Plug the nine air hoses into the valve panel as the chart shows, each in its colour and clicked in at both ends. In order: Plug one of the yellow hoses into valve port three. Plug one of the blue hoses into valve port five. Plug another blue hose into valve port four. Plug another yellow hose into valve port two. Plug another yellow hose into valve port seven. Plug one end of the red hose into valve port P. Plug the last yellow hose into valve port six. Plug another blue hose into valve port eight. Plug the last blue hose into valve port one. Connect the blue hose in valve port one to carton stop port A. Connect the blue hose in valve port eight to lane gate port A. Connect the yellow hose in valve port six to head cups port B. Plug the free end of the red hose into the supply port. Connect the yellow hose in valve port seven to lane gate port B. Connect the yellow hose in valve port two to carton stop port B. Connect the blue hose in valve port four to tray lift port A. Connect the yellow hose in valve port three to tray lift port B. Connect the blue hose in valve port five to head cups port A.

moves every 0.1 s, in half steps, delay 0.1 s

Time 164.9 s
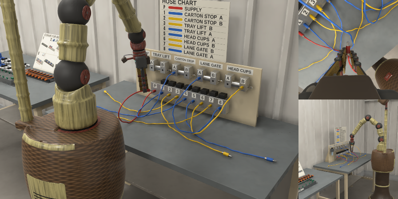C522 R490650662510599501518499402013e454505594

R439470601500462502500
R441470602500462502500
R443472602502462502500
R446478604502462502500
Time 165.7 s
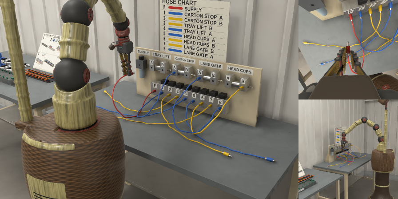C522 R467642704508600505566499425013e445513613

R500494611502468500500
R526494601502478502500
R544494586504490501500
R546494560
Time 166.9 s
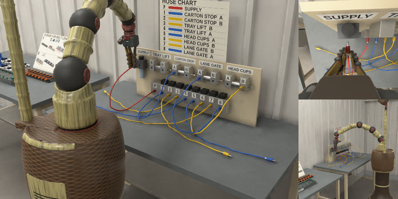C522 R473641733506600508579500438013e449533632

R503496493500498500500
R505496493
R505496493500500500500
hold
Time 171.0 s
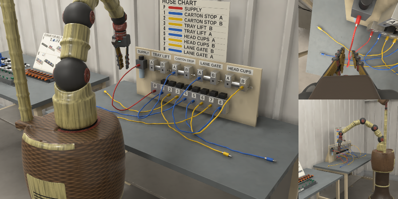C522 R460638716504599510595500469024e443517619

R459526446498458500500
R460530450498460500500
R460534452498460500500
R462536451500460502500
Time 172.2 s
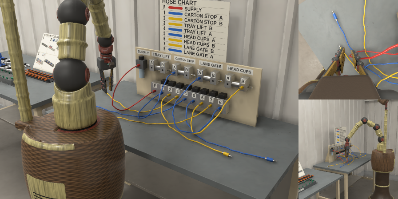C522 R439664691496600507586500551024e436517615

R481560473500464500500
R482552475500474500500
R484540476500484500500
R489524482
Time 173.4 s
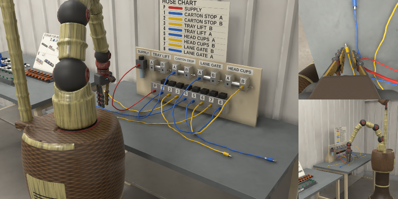C522 R434682684494600506566500575024e435525621

R509542491500476502500
R505540493500480500500
R501532496
R499524496
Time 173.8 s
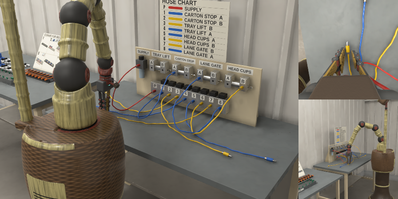C522 R435689682492600505555500583024e437531625

R499512496
hold
R502502498502498500476
hold
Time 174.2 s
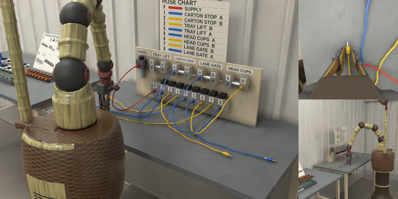C522 R435694682493600504553500585024e437534627

hold
hold
hold
hold
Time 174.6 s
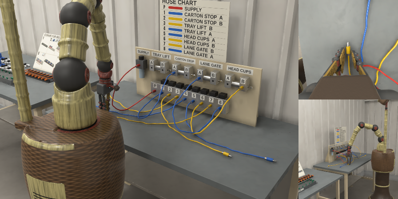C522 R435694682493600504552500585021e436534627

hold
hold
hold
hold
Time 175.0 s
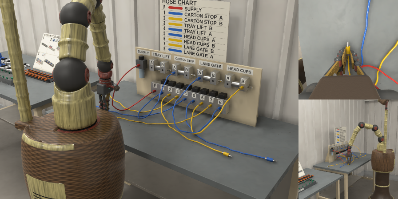C522 R435694682493600504552500585013e437534627

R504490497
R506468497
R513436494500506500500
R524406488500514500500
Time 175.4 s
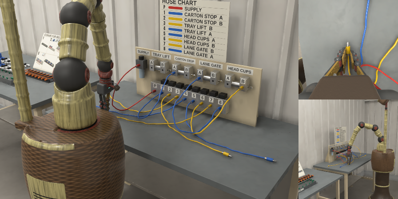C522 R436692682493600505552499585013e437532626

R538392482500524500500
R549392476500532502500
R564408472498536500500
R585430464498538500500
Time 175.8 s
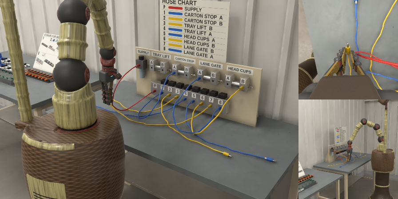C522 R442673679493600507564499577015e439518614

R599450460498540500500
R606458455498540500500
R606460455498538498500
R606458453498538498500
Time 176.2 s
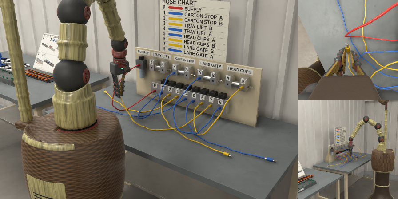C522 R460662672494599508582500557014e447510604

R606458455500540498500
R606460455500540498500
R608462454500538498500
R608466454498538500500
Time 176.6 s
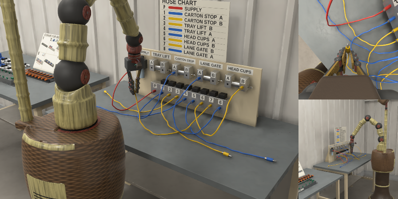C522 R481654663497599510594500534013e454506595

R610470454498540500500
R610472454498540498500
R610472456500540498500
R610472456500538498500
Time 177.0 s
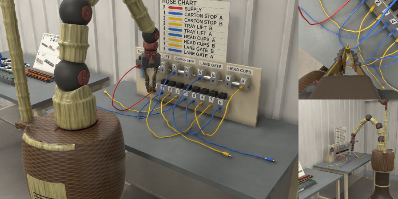C522 R503648655498600510600501508013e462504588

R611472458500538498500
R611474458498538498500
R611474462498540498500
R612472466500540498500
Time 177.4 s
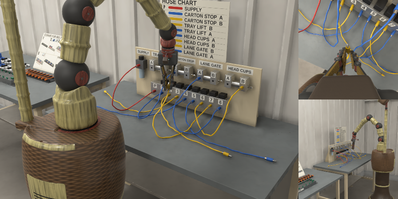C522 R525643647501600510598501482013e470504584

R611472472500540498500
R614472480499538496500
R611478495498536498500
R608488517500534498500
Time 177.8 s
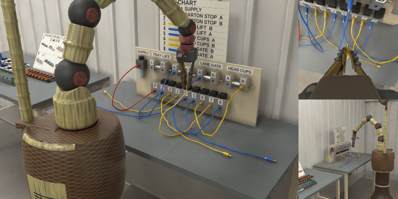C522 R547638642503600509590501456013e479507582

R593504540500528498500
R574522555499518496500
R551526555
R534516545
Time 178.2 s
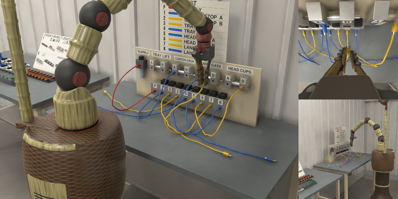C522 R567639648505600507579501439013e491517588

R516502526
R504496510
hold
hold
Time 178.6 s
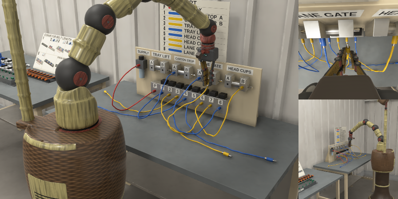C522 R572642654506600507579500439013e495522592

hold
hold
hold
R494494501
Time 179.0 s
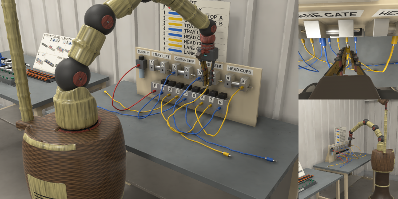C522 R572642654506600507579500439013e495523592

R492494501
hold
hold
hold
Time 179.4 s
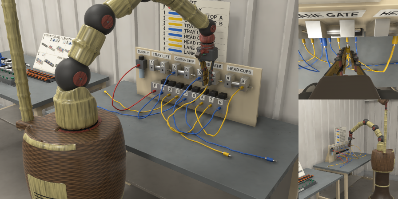C522 R572642655506600507579500439013e495522592

hold
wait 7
R483490482
R468482467
R451466447502494500500
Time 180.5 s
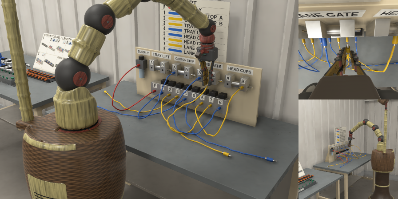C522 R571642654506600507579500439013e494522592

R437458437500488500500
R422474440500476500500
R407504452498466502500
R398524472496460503500
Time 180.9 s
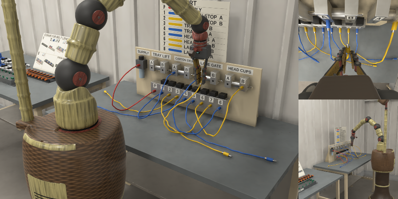C522 R560636643507599509584499446013e485510583

R397528488496460503500
R395528501498460502500
R393528505500460502500
R394528509500460500500
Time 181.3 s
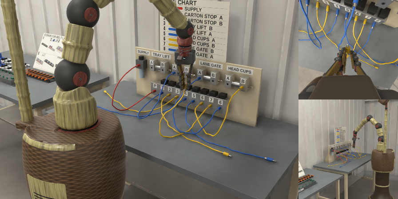C522 R540642640503600509596499471013e476506581

R395528513500460500500
R395532517500460502500
R398532518500460502500
R400534520500460502500
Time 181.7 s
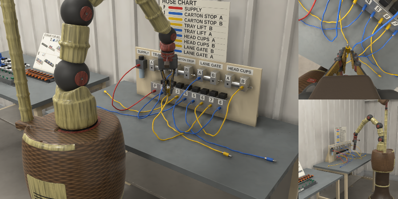C522 R519648642501600509600499498013e468504583

R400536520500460502500
R402540520500460502500
R402542520500460502500
R404542521502460502500
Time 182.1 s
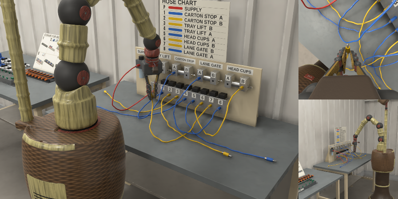C522 R499656646498600508597500526013e462505587

R404544521502460502500
R404544523502460502500
R404544523500460502500
R404542523500460500500
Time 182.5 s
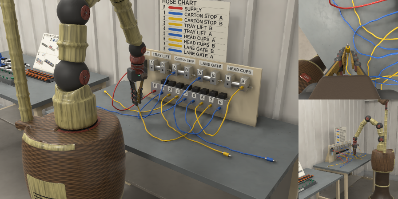C522 R482664650496600508588500548013e457509594

R406544523500460502500
R407542525502460502500
R407544525502460502500
R405544529502462502500
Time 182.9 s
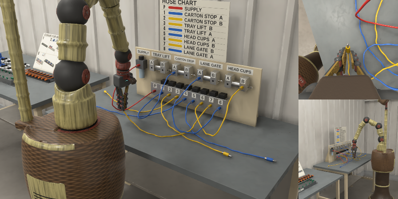C522 R461675656494600505568500573013e449514603

R408546531500466502500
R418550533500476502500
R434554531502486502500
R455546523
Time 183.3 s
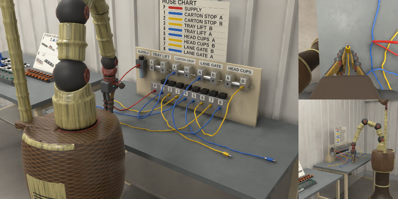C522 R442685662493600503550500587013e440522613

R472532515502500502511
R487514506
hold
hold
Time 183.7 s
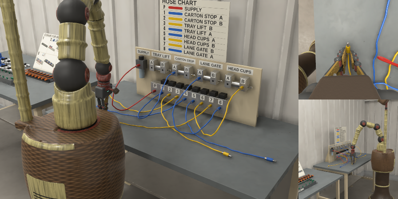C522 R435693666493600504548500588015e437528619

hold
hold
hold
hold
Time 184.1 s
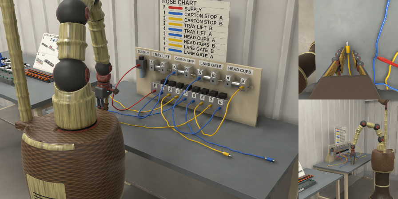C522 R435693666493600504548500588025e437529619

hold
R502496498
R504496497
R505496495
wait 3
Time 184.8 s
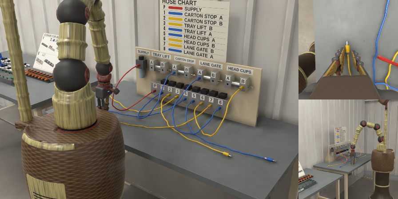C522 R436692666493600504548500588024e437528618

R500504498500498500500
R499510496500496500475
hold
R499502496
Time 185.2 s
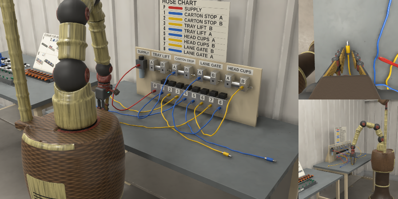C522 R436694665493600504547500588024e437529619

hold
hold
hold
hold
